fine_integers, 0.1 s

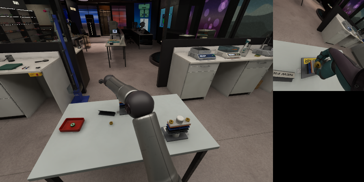R 736 75 154, 0 1 -100, 77 -64 0, 18, tips 14 31 124, 24 64 125, 6 64 124, -10 40 59, -21 40 53. Base. Camera 29 132 672, 81 -22 -54, -26 -97 0
73646,7451,15442,-28406,-13314,-37,1762,1387,3130,12350,2351,6427,12478,556,6357,12448,-987,4021,5903,-2130,3992,5344,0,0,0

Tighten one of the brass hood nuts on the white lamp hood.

73677,7567,15539,-28863,-12420,-25,372,1436,3478,12251,2307,6277,12429,556,6258,12400,-990,3996,6052,-2078,3990,5400,-3,1,2
